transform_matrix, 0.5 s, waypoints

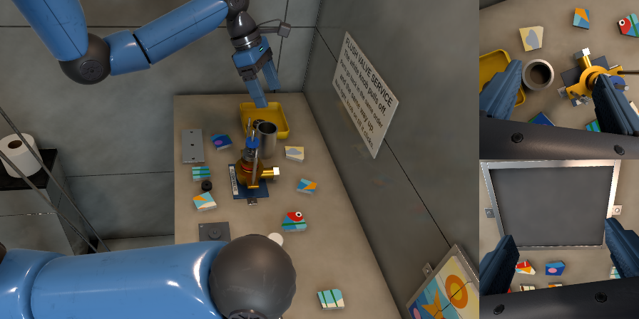R 329 -324 198, 0 0 -100, 0 100 0, 94. L 566 230 214, 36 -31 -88, -65 -76 1, 77. Base. Camera 252 -473 722, 25 68 -69, 96 -29 6
right matrix: -1.000 0.000 0.000 0.329 0.000 1.000 0.000 -0.324 0.000 0.000 -1.000 0.198; gripper: 0.094
left matrix: 0.668 -0.652 0.358 0.566 -0.571 -0.758 -0.314 0.230 0.476 0.005 -0.879 0.214; gripper: 0.077
base: 0.000 0.000 0.000

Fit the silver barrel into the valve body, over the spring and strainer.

right matrix: -1.000 0.000 0.001 0.327 0.000 1.000 0.000 -0.324 -0.001 0.000 -1.000 0.198
left matrix: 0.496 -0.821 0.283 0.589 -0.711 -0.571 -0.410 0.246 0.498 0.002 -0.867 0.117
